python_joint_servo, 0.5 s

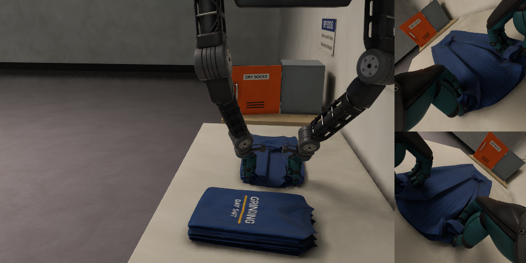R joints -19 5 -36 64 -68 -23 83, 222 -68 817, 1 0 -100, 99 17 1, 21, tips 15 28 124, 20 62 124, 4 66 124, -12 64 122. L joints -26 -5 -12 66 -64 -7 55, 224 98 816, 1 0 -100, -98 19 -1, 21, tips 15 -28 124, 21 -64 124, 4 -65 125, -12 -67 121. Torso joints 722. Base. Camera -1251 89 1419, 95 14 -27, 14 -99 0
right.servo_j([-0.338, 0.088, -0.622, 1.109, -1.187, -0.400, 1.445])
right.gripper.move(0.021)
right.move_thumb(0.015, 0.028, 0.124)
right.move_index(0.020, 0.062, 0.124)
right.move_middle(0.004, 0.066, 0.124)
right.move_ring(-0.012, 0.064, 0.122)
left.servo_j([-0.456, -0.094, -0.204, 1.146, -1.117, -0.117, 0.968])
left.gripper.move(0.021)
left.move_thumb(0.015, -0.028, 0.124)
left.move_index(0.021, -0.064, 0.124)
left.move_middle(0.004, -0.065, 0.125)
left.move_ring(-0.012, -0.067, 0.121)
torso.move(0.722)
base.move(0.000, 0.000, 0.000)

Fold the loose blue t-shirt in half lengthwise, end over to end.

right.servo_j([-0.326, 0.083, -0.620, 1.097, -1.168, -0.399, 1.428])
right.gripper.move(0.000)
right.move_thumb(0.018, 0.058, 0.113)
right.move_index(0.020, 0.050, 0.120)
right.move_middle(0.004, 0.058, 0.122)
right.move_ring(-0.012, 0.060, 0.122)
left.servo_j([-0.440, -0.083, -0.222, 1.135, -1.092, -0.132, 0.964])
left.gripper.move(0.000)
left.move_thumb(0.018, -0.058, 0.113)
left.move_index(0.021, -0.050, 0.120)
left.move_middle(0.004, -0.057, 0.122)
left.move_ring(-0.012, -0.060, 0.121)
